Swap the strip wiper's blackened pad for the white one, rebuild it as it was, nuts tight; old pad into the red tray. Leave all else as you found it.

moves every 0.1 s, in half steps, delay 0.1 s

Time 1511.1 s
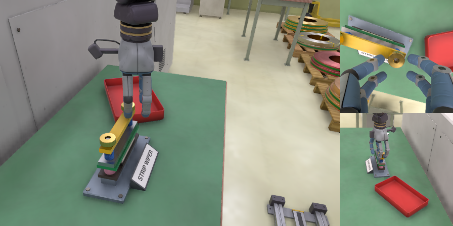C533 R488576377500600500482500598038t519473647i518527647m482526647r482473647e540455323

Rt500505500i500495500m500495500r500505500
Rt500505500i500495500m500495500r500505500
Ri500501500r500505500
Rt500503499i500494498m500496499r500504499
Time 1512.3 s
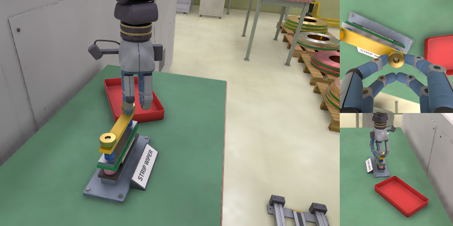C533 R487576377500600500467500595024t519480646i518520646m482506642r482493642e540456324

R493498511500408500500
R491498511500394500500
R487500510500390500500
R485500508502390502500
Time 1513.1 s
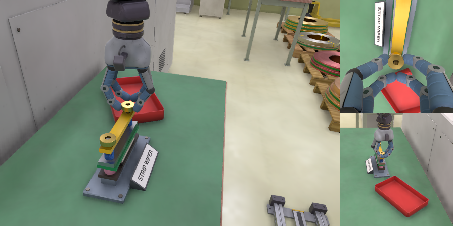C533 R483576379500600500401500484023t520480646i518519647m482507642r482493642e537458325

R483500496500392502500t499509497i501486495m500501500r500499500
R485500492500390500500i501487495
R489500489502390500500t499508497i501489496m500502501r500497501
R492500485502390500500i501488496m500502501
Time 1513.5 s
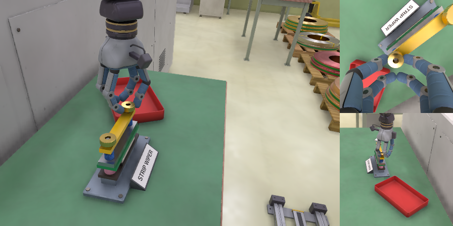C533 R480576378500600500440500420024t519480647i518519647m482508642r482492642e535458325

R492498485500392502500t499509497i501488496r500499500
R498500484500392500500t499510497i501486496m500499500r500501500
R500500484500390502500t499512496i501484494m500496498r500504498
R500500484502400502500t499512496i501484494
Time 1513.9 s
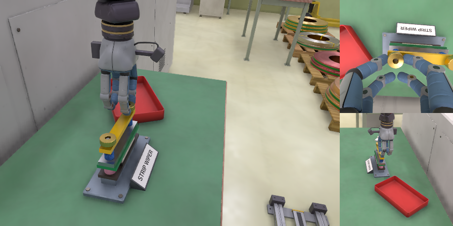C533 R479576375500600500511500401024t519479646i518520647m482508643r482491643e535458323

R505500487502418500500i502484494
R503500492500446500500t499511496i502485495m500499500r500501500
R500500496500474500500i502486495m500500501
Ri502486495r500500501
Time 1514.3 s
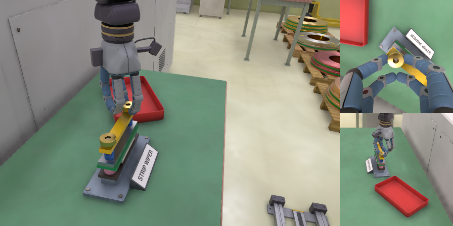C533 R480576373500600500555500417024t519479647i518519646m482507642r482492642e536457322

Rt499510497i502487495
Ri502487496m500501500r500499500
R498500500500502500500t500505499i501493498
R498500500500508500500t501500500i500499500m500500499r500500499
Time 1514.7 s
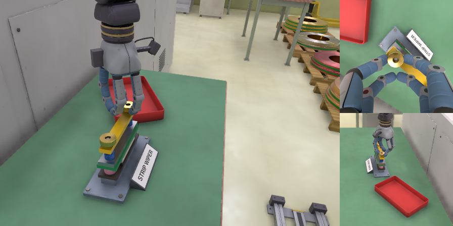C533 R480576373500600500557500418024t519479647i518519647m482508643r482492643e536457322

R498500502500520500500t500499500i500501500m500501500
R496500504498536500500r500499500
R497500508498560500500t500499500i500501500m500502501
R498500514500588500500r500498501
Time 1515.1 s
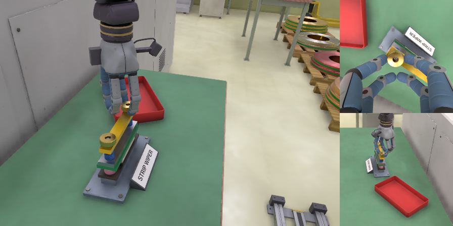C533 R479576374500600500542500409028t519477647i518521647m482508643r482492642e536457323

R500500516500606500500t500495499i500504499m500506501r500494501
R500500518498614500500t500493499i500507500m500515502r500485503
R504500516498616500500t499495500m500516503r500485503
R508502515500616500500i500504500m500513502r500487503
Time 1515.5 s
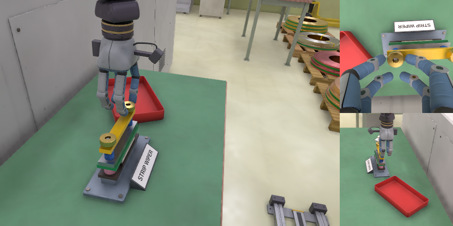C533 R479576378500600500460500408039t519471646i518527647m482520645r482480645e535458325

R512500513500616498500t500501500m500508502
R514500513498616500500t500501500r500496501
R515500508498616500500
R517500506500616500500m500501500
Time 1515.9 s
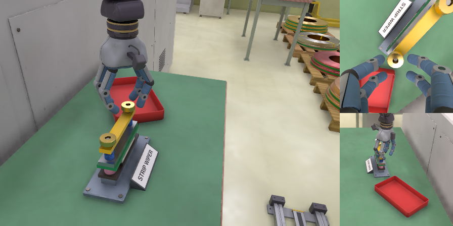C533 R482576380500600500406500466040t519472647i518528646m482527647r482473646e536458326

R518500502500616498500r500499500
R518500498498616500500
R515500494498616500500
R515500492500616500500
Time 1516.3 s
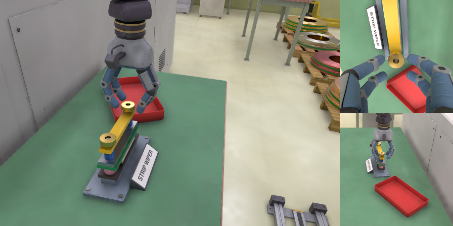C533 R485576380500600500411500545040t519472647i518528646m482528647r482472646e538457325

R513500488500616500500
R511500487500616500500
R508502483498616500500
R504502483498616500500
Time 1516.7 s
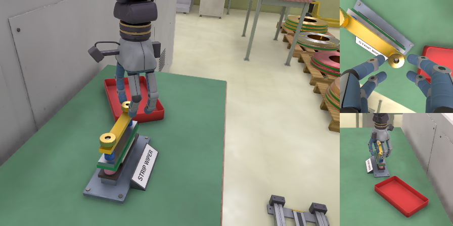C533 R488576377500600500471500596040t519472647i518528646m482528647r482472646e540456323

R500500482498616500500
R496500482498616500500
R494500485500616500500
R490500487500616498500
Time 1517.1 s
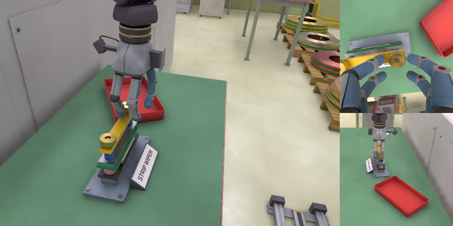C533 R487576374500600500550500587040t519472647i518528646m482528647r482472646e540455322

R488500487498616498500
R485500490498616500500
R483500494500616500500
R481500496500616500500
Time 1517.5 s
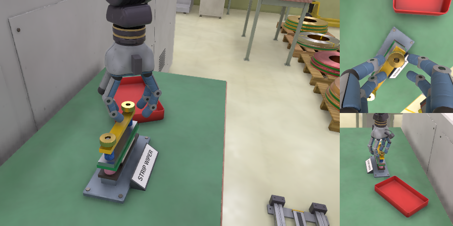C533 R484576372500600500597500523040t519472647i518528646m482528647r482472646e539455321

R482500500498616500500
R484500502498616500500
R488500503500590500500
R494500503500548500500
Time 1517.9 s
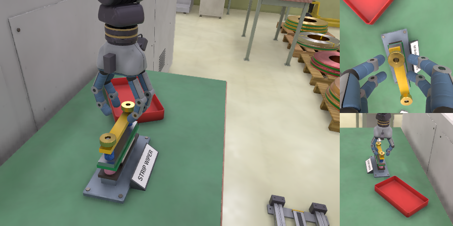C533 R481576372500600500587500450040t519472647i518528646m482528647r482472646e537456321

hold
hold
R500500500
Rt500504500i500497500m500496500r500503500
Rt500505500i500493500m500495500r500507500
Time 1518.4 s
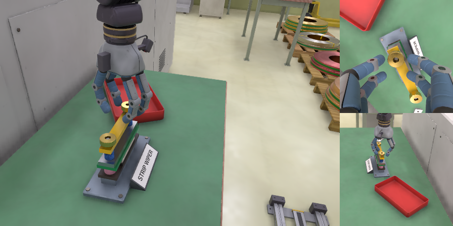C533 R481576372500600500583500445039t519472647i518528646m482527647r482472646e537456322

Rt500505500i500494500m500495500r500505500
Rt500505500i500495500m500495500r500505500
Rt500505500i500495500m500495500r500505500
Rt500501500i500498500m500498500r500502500
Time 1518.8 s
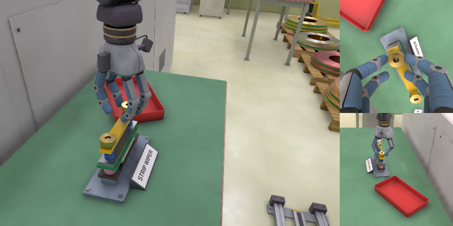C533 R481576372500600500583500445027t519478647i518522647m482521647r482479646e537456322

Rt500505498i500492498m500493498r500507498
Rt500509496i500486495m500488495r500512495
Rt500512495i500483493m500485494r500514494
Rt500511496i500484494m500490496r500510496
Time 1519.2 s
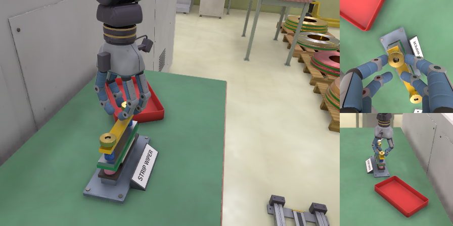C533 R481576372500600500583500445025t519480646i518520646m482510643r482490643e537456322

R500500500500496500500t500512496i500483494m500494498r500506498
R502500498500486500500r500503500
R504498498500468500500
R508498497502450500500
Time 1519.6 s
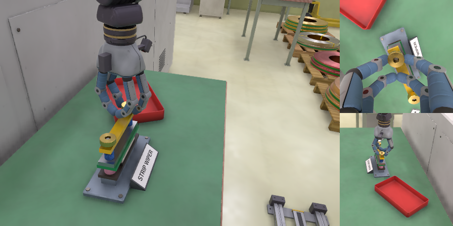C533 R481576372500600500589500454024t519480646i518520646m482507642r482493642e537456321

R512500497502426500500
R514500498500402500500
R516498500500388500500
R517498504502382500500
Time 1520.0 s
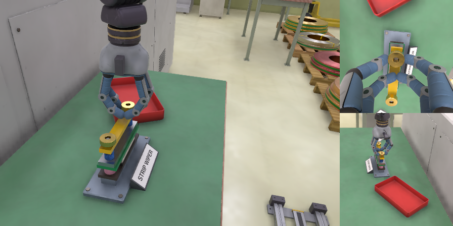C533 R484576371500600500599500514024t519480646i518520646m482507642r482493642e538455321

R517498506502382502500
R514500513500380500500
R510500515500380500500
R508500515502380500500t499510497m500498500r500501500
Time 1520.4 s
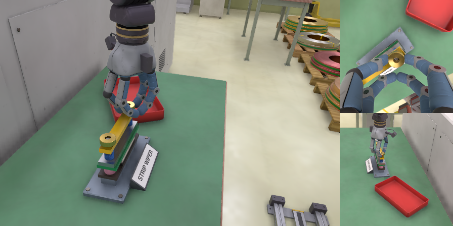C533 R487576373500600500565500576024t519481646i518521646m482507642r482493642e540455321

R508500515500382500500
R504500518500380500500t499509497i501484495m500499500
R498500516500380500500i501485495r500500499
R500500516502380500500t499508497i501487496m500501500r500499500
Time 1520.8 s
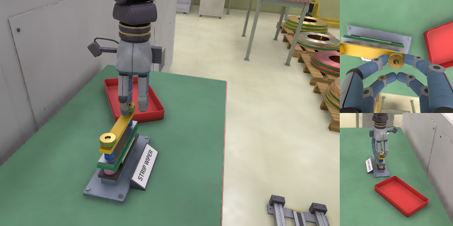C533 R487576376500600500488500599024t519480646i518520646m482507642r482493642e540455323

R492500515502382502500t499507498i501488496m500502501r500498501
R491500513500380500500i501489496m500503501r500498501
R487500510500380500500i501488496m500502501
R483500508502380500500i501488496m500501500
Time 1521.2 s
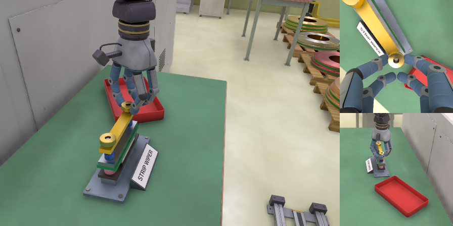C533 R485576379500600500413500549024t519480647i518520646m482509643r482491643e538457325

R483500506502382500500
R482500500500382500500t500506498i501489497m500501501r500498501
R482500498500382500500t500508497i501489496m500501500r500499500
R483500496502380502500i501489496
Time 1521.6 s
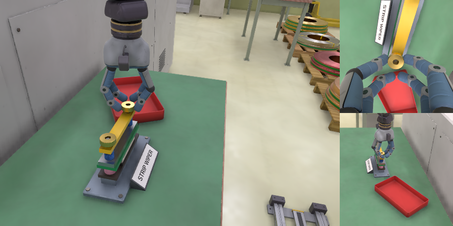C533 R482576380500600500402500480025t519479647i518520646m482510644r482490643e537458326

R485500492502380502500t499506499i501492498m500503501r500498501
R485498490502380502500t499507498i501490497m500499500r500501500
R488500485500382500500t499508498i501489497
R492498483500382500500t499509497i501488496m500497499r500503499
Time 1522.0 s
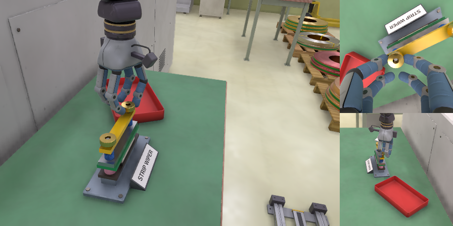C533 R479576378500600500458500409024t519479647i518520646m482510644r482490644e535458325

R496500482502382500500i502488496
R502500482502380502500i502489497m500500499r500500499
R502500484500392502500t499508497i502490497m500501500r500499500
R505500487500416500500i502491497m500502501r500497501
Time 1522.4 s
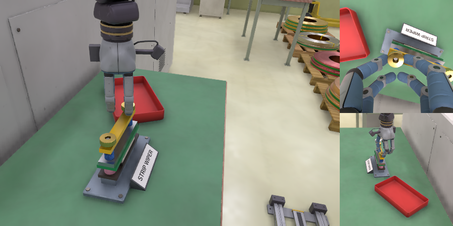C533 R479576374500600500536500407025t519479647i518520647m482509643r482491643e536457323

R501500492500446500500i502490497r500498501
R502500496500474500500i502490497
R502500498500492500500t500508497i502489496m500499499r500501499
Rt500509497i502488496m500498499r500502499
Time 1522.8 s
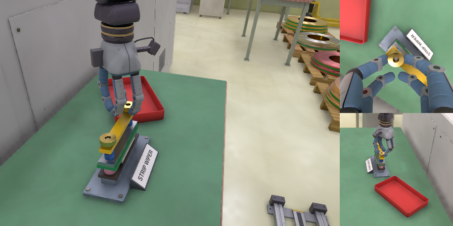C533 R480576373500600500558500418024t519479647i518520646m482510644r482489643e536457322

R500500500t500510497i502487496m500497499r500503499
R500500500500504500500t500505498i501494498m500499500r500501500
R498500502500508500500t499500500i500501500m500501501r500499501
R498498502500520500500t500499500m500503501r500497501
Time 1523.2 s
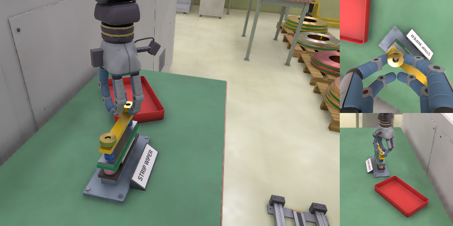C533 R480576373500600500556500417025t519478647i518520646m482509643r482491643e536457322

R496500504500534500500i500501500
R497500508500558500500t500499500i500501500m500503500r500497500
R497500512500586500500t500499500m500503500r500497500
R500500516498604500500t500495500i500505500m500506501r500494501
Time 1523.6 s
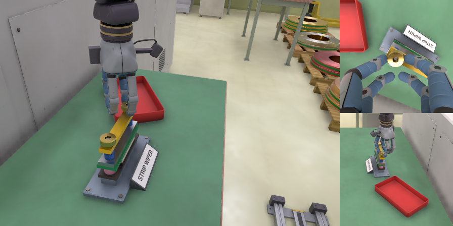C533 R479576374500600500529500404029t519477647i518522647m482511644r482488643e536457323

R500500516498610500500t500493500i500507500m500513502r500487502
R504500518498610500500t500495499i500506500m500513502r500487502
R508500515500610498500t500499500i500503500m500511502r500489502
R510502515500612498500t500501500
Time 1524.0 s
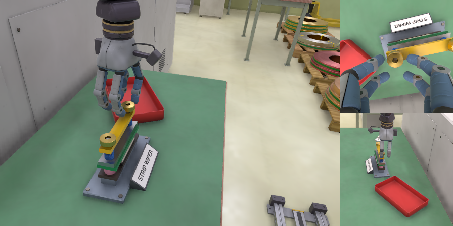C533 R480576378500600500446500416041t519471646i518528647m482524646r482475646e535458325

R511502511500612500500
R515500508498612500500m500502500
R517498506498610500500
R517500504498610500500m500501500r500499500
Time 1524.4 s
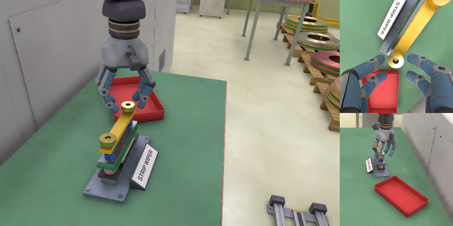C533 R482576380500600500402500478040t519472647i518528647m482528646r482473646e537458326

R516500500500610500500
R516502496500612500500
R515500492500612500500
R515500490498610500500
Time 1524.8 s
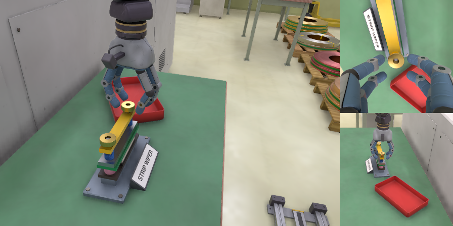C533 R485576380500600500411500545040t519472647i518528647m482528646r482472646e538457325

R511498489498610500500
R507500489498588498500
R503500494500546498500
R502502498500514500500
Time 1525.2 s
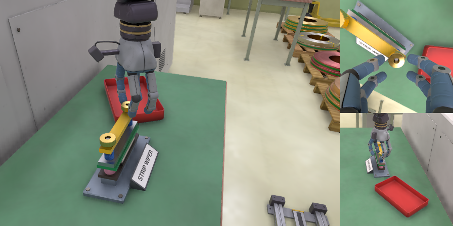C533 R487576378500600500459500591040t519472647i518528647m482528646r482472646e540456324

R500500500
hold
Rt500504500i500496500m500497500r500503500
Rt500506500i500495500m500493500r500506500
Ri500495500m500495500r500510500
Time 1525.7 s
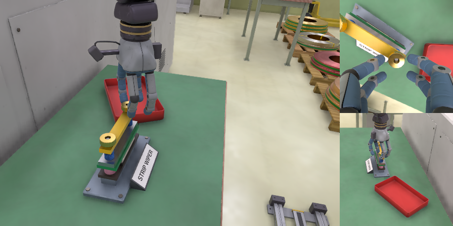C533 R487576378500600500460500591037t519474647i518526647m482527646r482473646e540456324

Rt500505500i500495500m500495500r500504500
Rt500505500i500495500m500495500r500504500
Rt500502500i500498500m500499500r500501500
Rt500505498i500493498m500494498r500507498
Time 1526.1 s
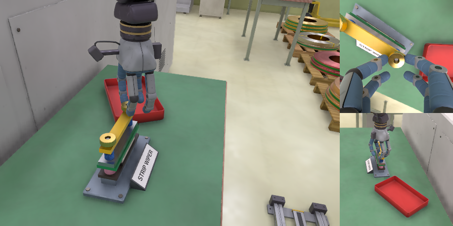C533 R487576378500600500460500591027t519479647i518522647m482520646r482480646e540456324

Rt500508496i500487495m500490496r500512496
Rt500510496i500485494m500487495r500513495
hold
R500500500500494500500t500511497i500484495m500494498r500506498
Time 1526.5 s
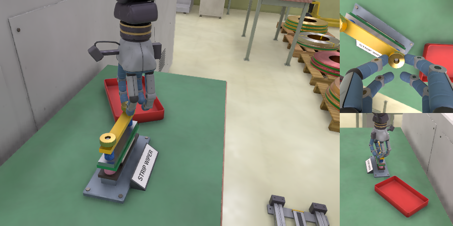C533 R487576378500600500460500591025t519480646i518521646m482512643r482490643e540456324

R500498502500486500500
R498498504500470500500m500498500r500503500
R497500506500450500500t500511496i500483494
R493500509502426500500i500484495r500501500
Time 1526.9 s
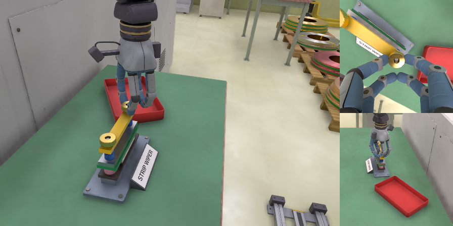C533 R487576378500600500447500585024t519481647i518521646m482508642r482494642e539456324

R489500509502404500500t499509497i500487496m500501500r500499500
R485500508500390500500t499507498i500489497m500503501r500497501
R485500508500386500500t499506498i500490497m500504501r500496501
R485498506502386502500i500492497
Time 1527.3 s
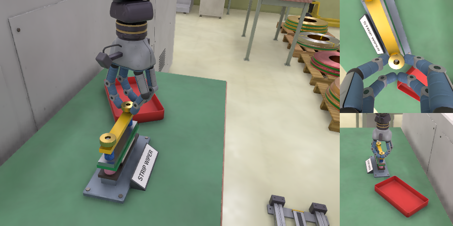C533 R485576379500600500406500533024t519480647i518520646m482509643r482492643e538457325

R482498502502386502500t499506498m500503501r500497501
R482498500502384500500m500501501r500499501
R483500496500384500500t499509497i501489497m500498500r500502500
R485500490500384500500t499511496i501485495m500494498r500506498
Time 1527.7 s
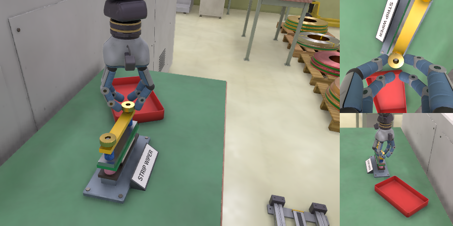C533 R481576380500600500411500455025t519480647i518520646m482512644r482489644e536458326

R486500487500386502500
R490500485502386502500t499509497i501488496m500498499r500502499
R490498485502386502500i501489497m500501500r500499500
R496500482502384500500t499507498i501492498m500504502r500496502
